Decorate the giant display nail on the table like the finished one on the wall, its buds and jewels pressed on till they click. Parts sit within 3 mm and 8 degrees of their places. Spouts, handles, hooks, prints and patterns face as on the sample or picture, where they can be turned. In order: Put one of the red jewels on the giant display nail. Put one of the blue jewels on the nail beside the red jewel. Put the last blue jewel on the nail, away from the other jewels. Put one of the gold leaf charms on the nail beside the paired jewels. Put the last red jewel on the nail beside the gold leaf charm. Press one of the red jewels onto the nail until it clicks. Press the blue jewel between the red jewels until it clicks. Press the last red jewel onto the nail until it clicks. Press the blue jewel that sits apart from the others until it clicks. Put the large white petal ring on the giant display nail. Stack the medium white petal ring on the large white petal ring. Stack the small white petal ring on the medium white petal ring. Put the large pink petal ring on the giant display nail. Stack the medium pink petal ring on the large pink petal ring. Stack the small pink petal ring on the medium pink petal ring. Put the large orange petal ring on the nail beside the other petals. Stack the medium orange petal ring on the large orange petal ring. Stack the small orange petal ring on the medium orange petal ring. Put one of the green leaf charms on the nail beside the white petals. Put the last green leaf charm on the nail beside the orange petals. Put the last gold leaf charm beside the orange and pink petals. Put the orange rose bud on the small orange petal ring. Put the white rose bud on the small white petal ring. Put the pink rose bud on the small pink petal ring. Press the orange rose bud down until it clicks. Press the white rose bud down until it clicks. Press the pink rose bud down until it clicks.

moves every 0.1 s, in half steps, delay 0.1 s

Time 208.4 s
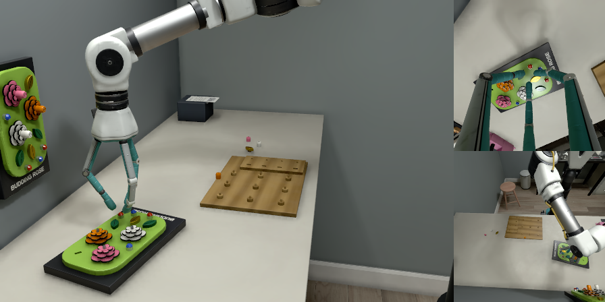C520 R448600452499600500599501512025t500481699i516509699m483509699e526497483

R576484623500510498500e570472605
R578492625500510500500t500499500
R580498623500512500500
R579498625500512500500
R578500625500512498500
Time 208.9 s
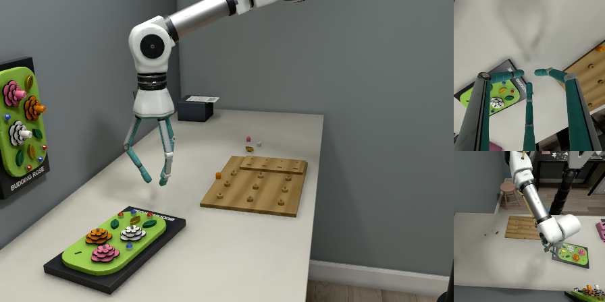C520 R464597477499600500600501505028t500480699i518510699m483510699e540491505

R578498625500510498500
R578498623500510498500
R578498623500512500500
R578498623500512500500e586494555
R578500625500512500500
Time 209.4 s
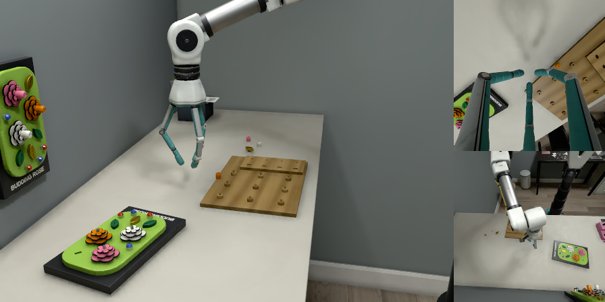C520 R481597506500600500600500496028t500480699i518510699m483510699e562489523

R578500625500510498500
R578500625500510498500
R578498625500512500500
R578498625500512500500
R578498625502512500500
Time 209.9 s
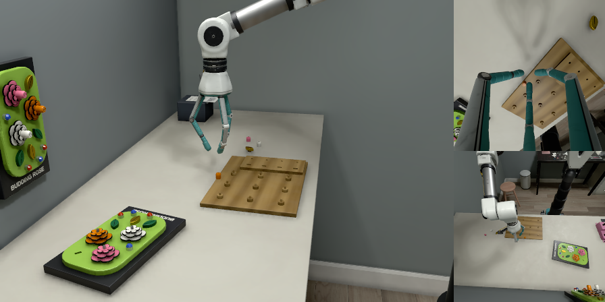C520 R497598532500600500599500488028t500480699i518510699m483510699e579489531

R578500625502510500500
R578502623502510500500
R576504623500512500500e547508512
R572510614500510498500e531508507
R563514599500510498500
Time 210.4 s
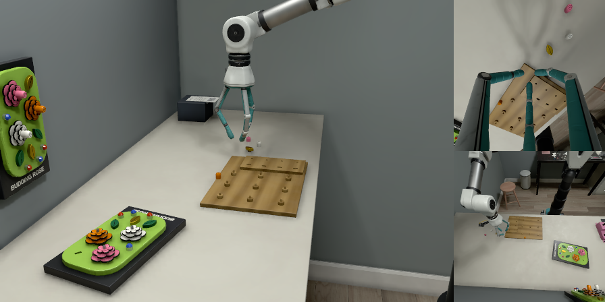C520 R513599557500600500598500480028t500480699i518510699m483510699e592490534

R544520571
R531522546502504500500
R516516522
hold
hold
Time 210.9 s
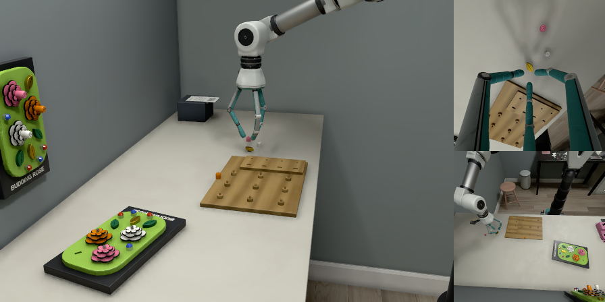C520 R519603568500600500597500477028t500480699i518510699m483510699e593492534

hold
hold
hold
R501496494
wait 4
R501494496
Re498508500
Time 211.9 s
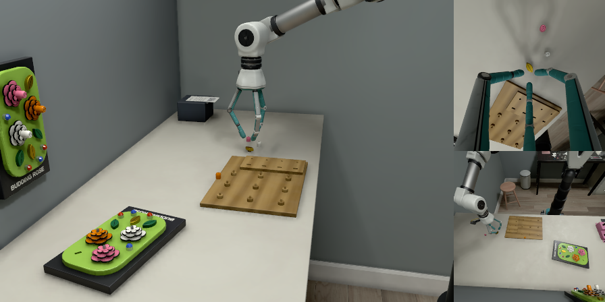C520 R519603567500600500597500477028t500480699i518510699m483510699e594492534

hold
Re504518501
Re506522501
Re507528504
R502494498e507530504
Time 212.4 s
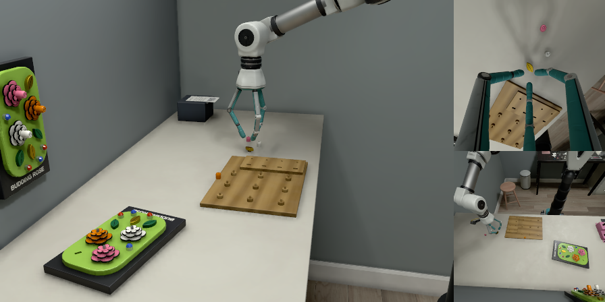C520 R518603567500600500597500477028t500480699i518510699m483510699e595494535

Re509534504
Re511536504
R501494496e511540504
Re511542504
Re511544504
